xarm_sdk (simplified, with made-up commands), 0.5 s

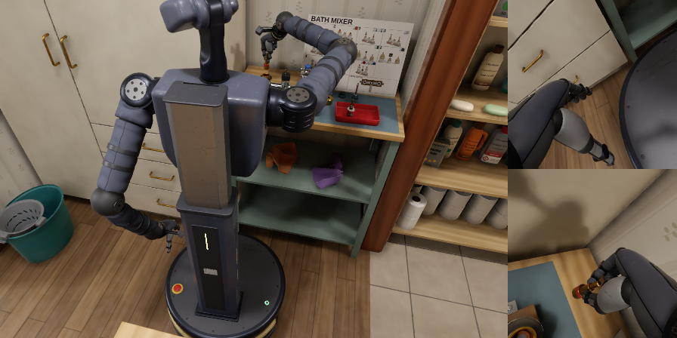R 677 -68 978, 1 1 -100, 82 57 1, 2, tips 15 35 124, 16 60 125, 6 44 65, -10 42 58, -21 41 52. L 68 242 408, 0 0 -100, -100 0 0, 96, tips 15 12 123, 21 -106 124, 4 -106 125, -13 -107 122, -28 -104 102. Base. Camera -770 -228 1673, 72 10 -68, 16 -99 1
right.set_servo_cartesian([677.4, -68.2, 978.2, 179.2, 0.0, 124.6])
right.set_gripper_position(17)
right.move_thumb(15.1, 35.0, 124.0)
right.move_index(15.7, 59.6, 125.0)
right.move_middle(6.4, 44.3, 64.9)
right.move_ring(-10.3, 41.9, 57.6)
right.move_little(-21.4, 41.0, 52.4)
left.set_servo_cartesian([68.4, 242.1, 408.4, 180.0, -0.1, -90.0])
left.set_gripper_position(850)
left.move_thumb(15.0, 12.0, 123.1)
left.move_index(21.1, -105.7, 124.2)
left.move_middle(4.0, -106.2, 125.3)
left.move_ring(-12.5, -106.9, 121.5)
left.move_little(-28.1, -104.4, 102.2)
base.move(0.0, 0.0, 0.0)

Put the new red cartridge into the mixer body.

right.set_servo_cartesian([586.7, -77.9, 1024.7, 177.7, -0.2, 129.7])
right.set_gripper_position(0)
right.move_thumb(16.3, 41.6, 122.0)
right.move_index(16.9, 53.6, 122.6)
right.move_middle(6.3, 44.2, 64.8)
right.move_ring(-10.6, 42.1, 57.2)
right.move_little(-20.7, 40.4, 52.5)
left.set_servo_cartesian([68.3, 242.0, 408.5, 180.0, 0.0, -90.0])
